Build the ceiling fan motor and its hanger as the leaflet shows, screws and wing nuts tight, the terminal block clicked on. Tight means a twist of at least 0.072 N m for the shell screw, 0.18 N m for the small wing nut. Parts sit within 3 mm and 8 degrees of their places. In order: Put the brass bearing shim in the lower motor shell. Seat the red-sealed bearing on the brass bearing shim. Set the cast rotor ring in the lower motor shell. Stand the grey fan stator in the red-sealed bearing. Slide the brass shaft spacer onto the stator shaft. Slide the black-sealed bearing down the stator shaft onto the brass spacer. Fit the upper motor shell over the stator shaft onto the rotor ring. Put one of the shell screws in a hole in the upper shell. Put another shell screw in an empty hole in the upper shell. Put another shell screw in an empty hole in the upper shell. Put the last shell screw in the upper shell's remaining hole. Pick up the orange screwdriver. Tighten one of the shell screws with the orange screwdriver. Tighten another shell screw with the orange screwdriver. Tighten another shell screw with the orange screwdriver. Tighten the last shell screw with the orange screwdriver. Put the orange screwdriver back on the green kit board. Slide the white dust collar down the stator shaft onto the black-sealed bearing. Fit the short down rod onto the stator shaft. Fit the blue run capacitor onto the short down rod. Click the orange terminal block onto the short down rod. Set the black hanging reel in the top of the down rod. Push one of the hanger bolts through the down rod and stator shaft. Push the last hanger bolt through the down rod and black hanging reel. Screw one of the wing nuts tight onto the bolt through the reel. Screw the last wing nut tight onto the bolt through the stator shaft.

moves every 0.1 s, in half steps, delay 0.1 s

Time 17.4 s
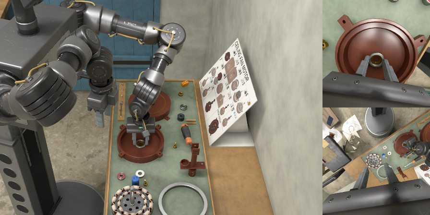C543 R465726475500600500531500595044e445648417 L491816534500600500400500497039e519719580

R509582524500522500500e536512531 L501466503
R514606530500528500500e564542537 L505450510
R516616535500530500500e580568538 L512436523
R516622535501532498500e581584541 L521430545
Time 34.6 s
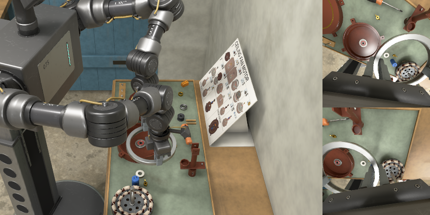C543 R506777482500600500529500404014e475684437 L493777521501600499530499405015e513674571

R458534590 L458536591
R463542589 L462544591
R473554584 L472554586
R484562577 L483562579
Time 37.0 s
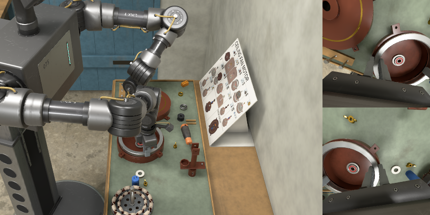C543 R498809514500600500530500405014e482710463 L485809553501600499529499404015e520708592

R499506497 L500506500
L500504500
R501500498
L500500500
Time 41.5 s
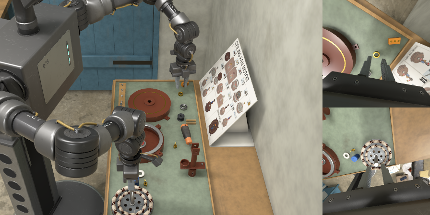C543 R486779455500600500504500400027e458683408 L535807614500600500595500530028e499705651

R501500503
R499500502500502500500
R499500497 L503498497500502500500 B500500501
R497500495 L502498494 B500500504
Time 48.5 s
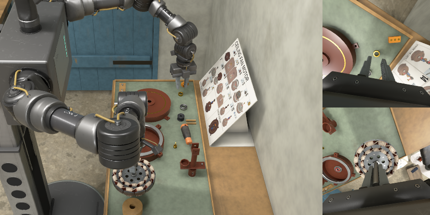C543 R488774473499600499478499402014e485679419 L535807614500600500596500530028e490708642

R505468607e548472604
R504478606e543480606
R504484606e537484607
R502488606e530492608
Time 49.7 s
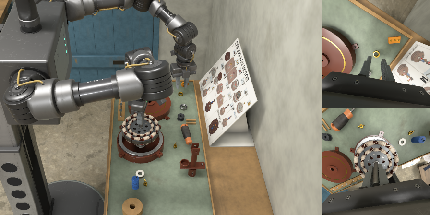C543 R491785533500600500480500402014e503688480 L536808614500600500596501530028e490708642

R499516504e501518511
R499500497e499502504
Re497492501
hold
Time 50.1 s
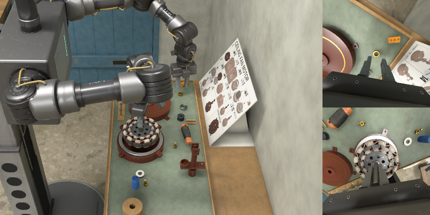C543 R491789533500600500480500402014e503691481 L535808614500600500596501529028e490708642

hold
hold
R498488499
hold
hold
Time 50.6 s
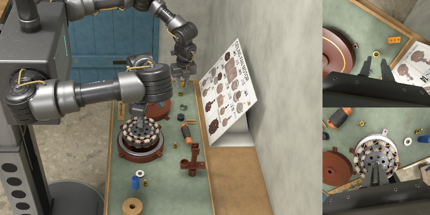C543 R491789533500600500480500402014e503691481 L536808614500600500596501530028e490708642

hold
hold
R496486501
hold
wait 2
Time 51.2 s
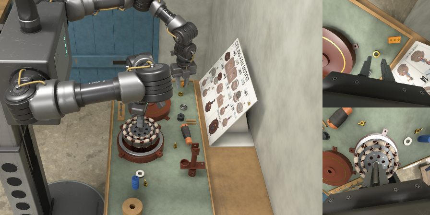C543 R491789533500600500480500402014e503691481 L535808614500600500596501530028e490708642

R498492499
R497498501
R496506501500502500500
R496512501
R497516501e500506506
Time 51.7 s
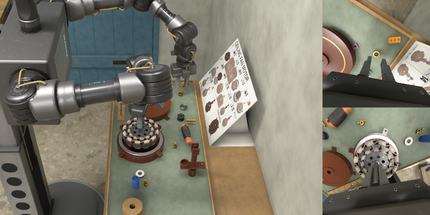C543 R491792533500600500479500402014e503694482 L535808614500600500596501530028e490708642

R497514501
R497510501
R497506501
R498502499
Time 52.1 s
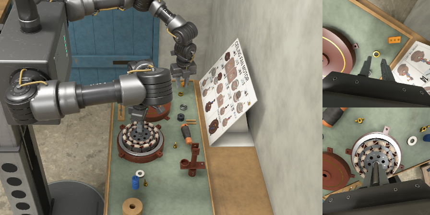C543 R491797534500600500479500402014e503697483 L536808614500600500596501530028e490708642

R496504499
R497502501
R497496501
R497492501
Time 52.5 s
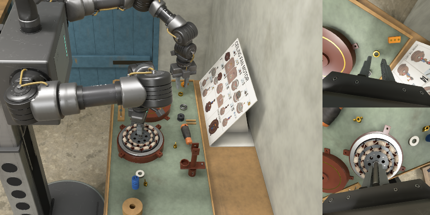C543 R491800534500600500479500402014e503699483 L536808614500600500596501530028e490708642

R496490499
hold
hold
R497488501
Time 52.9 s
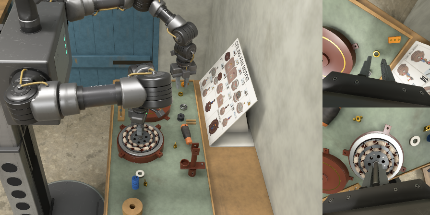C543 R491800534500600500479500402014e503699483 L536808614500600500596501530028e490708642

hold
R497498501500500500532 L498498499500500500508
hold
hold
hold
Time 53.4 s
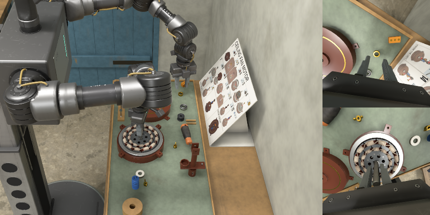C543 R491800534500600500479500402037e503699484 L535807614500600500596501529036e490708642

R501502498 L500500500
hold
R499498497
R498486499 L497504501
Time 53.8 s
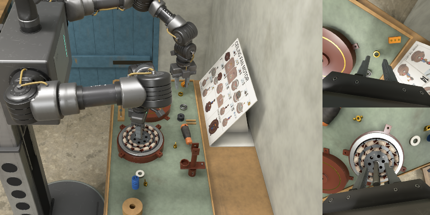C543 R491800534500600500479500402046e503699483 L535808614500600500596501530036e490708642

R500472500 L497512503
R500450500 L499528504
R499432497500502500500 L499540502501498498500
R501422490500506500500 L497540501
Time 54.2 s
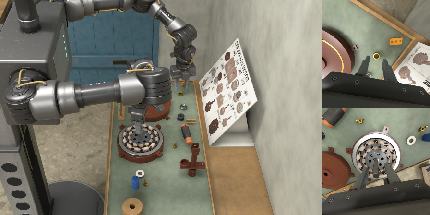C543 R491790534500600500478500402046e503692482 L535813615500600500595500530036e490712641

R504424476500514500500 L498532499
R508430448500526500500 L500522500
R514444418499536502500e493452412 L501510498
R520464393499542502500e490466388 L501504498
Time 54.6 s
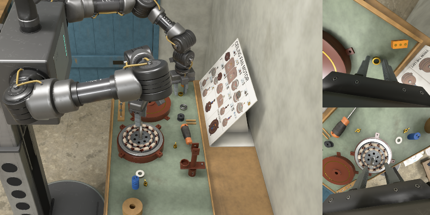C543 R492776524500600500462500408046e502681469 L535818615500600500595500530036e490715640

R521482376499546502500e484486375
R521494370500546500500e476500366
R523500371500546500500e467504367
R522502373500546500500e458504375
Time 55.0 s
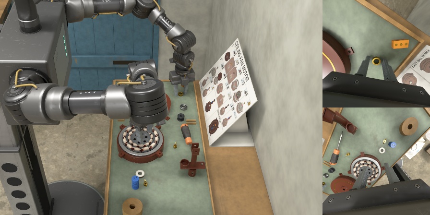C543 R497774497500600501433501426046e496679441 L535819615500600500595500530036e490716640

R520500378497544501500
R514498406497534501500
R510498438498522499500
R507496471500510500500
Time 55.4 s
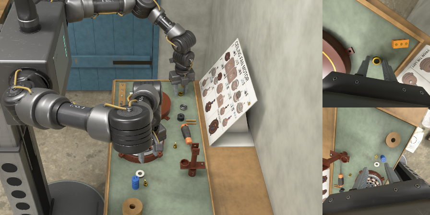C543 R500774476500600500416500445046e488681422 L535818614500600500595500530036e490715640

R502498492500504500500 L499500502
hold
hold
hold
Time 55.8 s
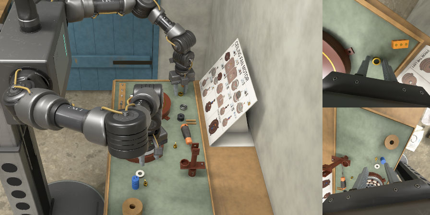C543 R500773475500600500415500447046e487681421 L535819615500600500595500530036e490715640

hold
R502500501
hold
hold
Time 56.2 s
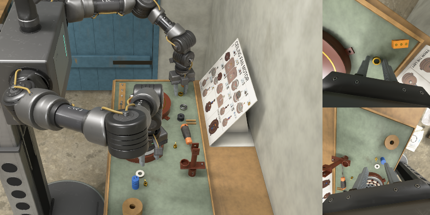C543 R501773475500600500415500447046e487681421 L535818615500600500595500530036e490715640

hold
L500500500500500500497
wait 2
L500500500500500500497
hold
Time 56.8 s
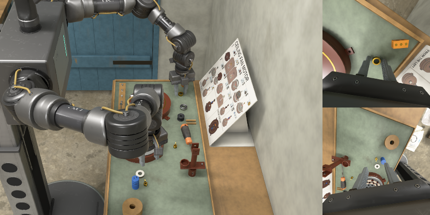C543 R501774475500600500415500447046e487681421 L535819615500600500595500530029e490715640

L498498499500500500497
hold
L500498500500500500497
L500500500
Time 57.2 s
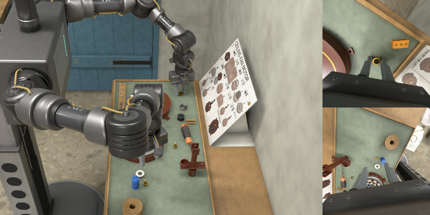C543 R501773475500600500415500447046e487681421 L535818615500600500595500530023e490715640

L500500500500500500497
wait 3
L500494500
L498484499
L497464495
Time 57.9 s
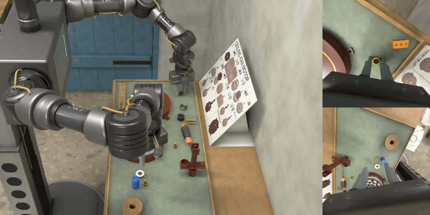C543 R501774475500600500415500447046e487681421 L535818615500600500595500530023e490714641

L492444487
L483420467
L472408449
L462406429
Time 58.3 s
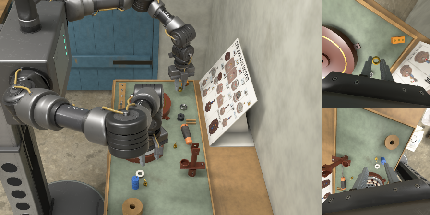C543 R501773475500600500415500447046e487681421 L532804610501600500595499530023e489705643

L454414416
L450420406e512434464
L447428403e515434452
L447434399e516430438
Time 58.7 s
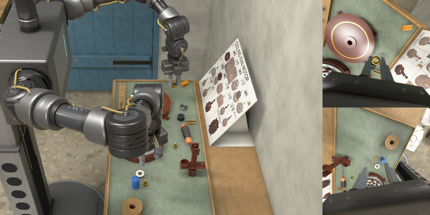C543 R501774475500600500415500447046e487681421 L523787592501600500595499530023e491692637

L444438394e515432427
L442444393
L442448393
L442456393e506450409
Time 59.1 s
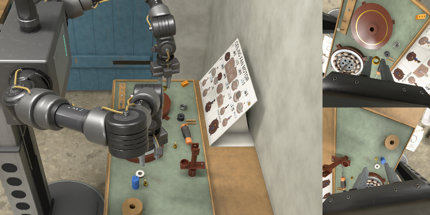C543 R501774475500600500415500447046e487681421 L511774570501600500595499530023e494680622

L439462388e503448400
L439474388e502470396
L441490391e503494398
L450518408
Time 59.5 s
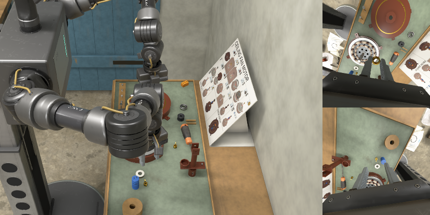C543 R501774475500600500415500447046e487681421 L498767547501600500595499530023e495673600

L461540431
L479544460
L492532485
L497516497
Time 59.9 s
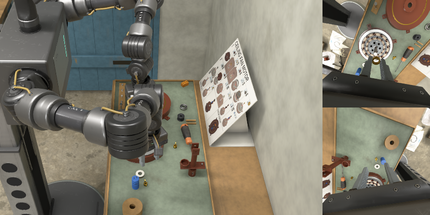C543 R501774475500600500415500447046e487681421 L491774534500600500595500530023e496680589

hold
hold
hold
hold
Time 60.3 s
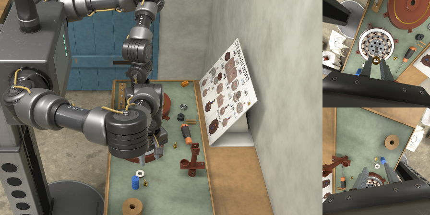C543 R501773475500600500415500447046e487681421 L491775534500600500595500530023e496680589

hold
hold
L499506502
L499514502
L501522504
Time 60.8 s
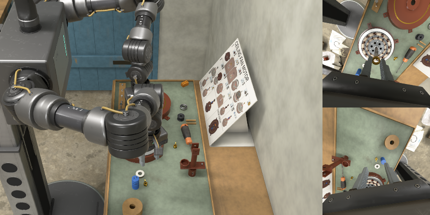C543 R501773475500600500415500447046e487681421 L491777534500600500595500530023e496681589

L501530504
L499530502
L498526499
L500518500
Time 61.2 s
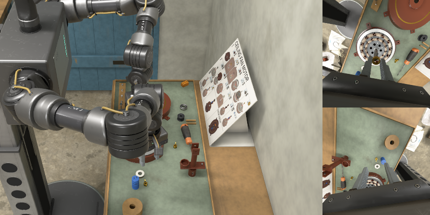C543 R501773475500600500415500447046e487681421 L491783534500600500595500530023e497686588

L500516500
L500524500
L500536500
L500550500
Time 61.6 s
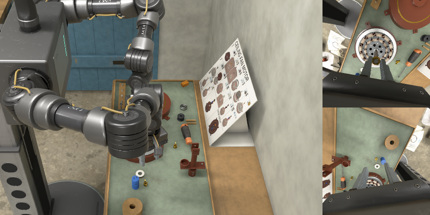C543 R501773475500600500415500447046e487681421 L491788534500600500595500530023e498690588

L499558502
L500562500
L500560500
L500548500
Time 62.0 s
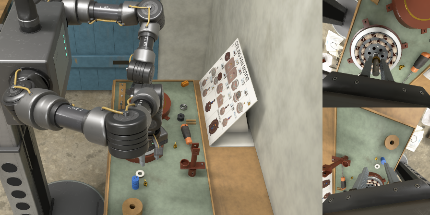C543 R501773475500600500415500447046e487681421 L491801534500600500595500530023e498701586

L499534502
L500518500
L500510500
hold
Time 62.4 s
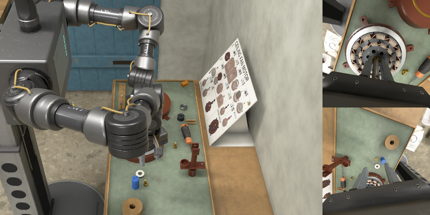C543 R501773475500600500415500447046e487681421 L491806534500600500595500530023e498705585

hold
L499500502500500500524
hold
hold
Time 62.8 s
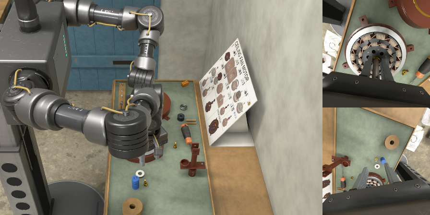C543 R501774475500600500415500447046e487681421 L491806534500600500595500530038e499705586

L500500500
L500498500
L500490500e501484498
L500476500
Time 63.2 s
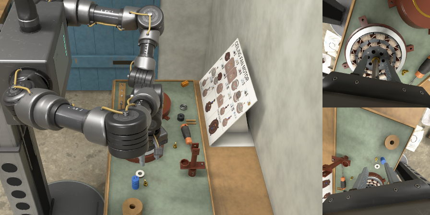C543 R501774475500600500415500447046e487681421 L491805534500600500595500530047e498703585

L500452500
L500432500
L500424500
L501420503
